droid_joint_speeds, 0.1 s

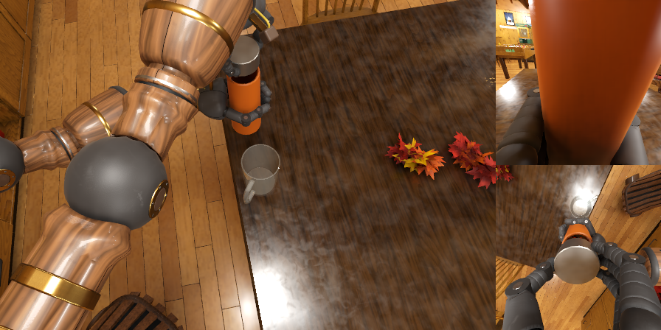R joints 76 -15 30 -4 -106 -149, 740 -58 1199, 0 0 -100, -95 30 0, 59, tips 0 -41 145, 23 28 146, 0 36 146, -23 28 146. L joints 43 -12 29 95 -49 -22, 768 -97 1046, 53 -85 -2, -85 -53 0, 5, tips 0 17 141, 23 -5 143, 0 -5 142, -23 -5 141. Torso joints 906. Camera 389 -329 1701, 32 25 -91, 56 -83 -2

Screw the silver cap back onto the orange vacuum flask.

[-0.02, -0.01, 0.05, -0.01, -0.02, 0.00, 0.65, 0.000, 0.000, 0.000, 0.000, 0.000, 0.000, 0.000, 0.000, 0.000, 0.000, 0.000, 0.000, -0.03, 0.00, 0.06, -0.03, 0.00, 0.04, 1.00, 0.000, 0.000, 0.000, 0.000, 0.000, 0.000, 0.000, 0.000, 0.000, 0.000, 0.000, 0.000, 0.000]
